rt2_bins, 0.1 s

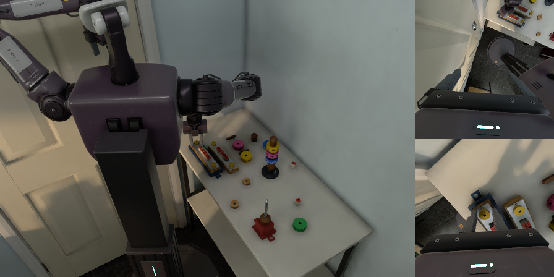R 429 -144 50, -1 -1 -100, 4 -100 0, 34. L 323 140 584, 0 0 -100, -70 -71 0, 110. Base. Camera -788 -274 1227, 72 5 -69, 1 -100 -5

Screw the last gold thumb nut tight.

0 128 128 128 128 128 171 175 128 128 128 128 128 128 0 128 128 128
